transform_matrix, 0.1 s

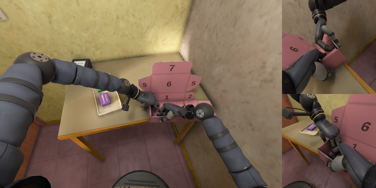R 428 -75 843, -27 50 -83, 90 44 -2, 0, tips 14 40 123, 19 55 124, 5 53 126, -12 47 121, -28 51 109. L 492 -24 825, 0 -17 -99, -2 99 -17, 15, tips 16 -34 122, 21 -65 125, 4 -64 124, -12 -63 121, -28 -64 109. Base. Head 3 52. Camera 124 5 1442, 61 4 -79, 6 -100 0
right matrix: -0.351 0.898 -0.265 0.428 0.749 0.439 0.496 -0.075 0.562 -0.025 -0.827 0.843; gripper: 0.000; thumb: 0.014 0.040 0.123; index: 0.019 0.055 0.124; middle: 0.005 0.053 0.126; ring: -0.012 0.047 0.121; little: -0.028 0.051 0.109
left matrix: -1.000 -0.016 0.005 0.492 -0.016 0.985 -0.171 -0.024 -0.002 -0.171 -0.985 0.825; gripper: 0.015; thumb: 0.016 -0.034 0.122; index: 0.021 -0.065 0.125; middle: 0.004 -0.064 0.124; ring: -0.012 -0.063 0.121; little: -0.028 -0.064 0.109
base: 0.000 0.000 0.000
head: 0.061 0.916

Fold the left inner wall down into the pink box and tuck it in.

right matrix: -0.351 0.897 -0.270 0.428 0.748 0.442 0.495 -0.074 0.563 -0.028 -0.826 0.843; gripper: 0.002; thumb: 0.014 0.038 0.123; index: 0.018 0.057 0.124; middle: 0.005 0.054 0.126; ring: -0.012 0.048 0.121; little: -0.028 0.053 0.109
left matrix: -1.000 -0.017 0.007 0.492 -0.017 0.985 -0.174 -0.025 -0.004 -0.174 -0.985 0.824; gripper: 0.000; thumb: 0.016 -0.059 0.112; index: 0.020 -0.046 0.118; middle: 0.005 -0.057 0.121; ring: -0.012 -0.058 0.120
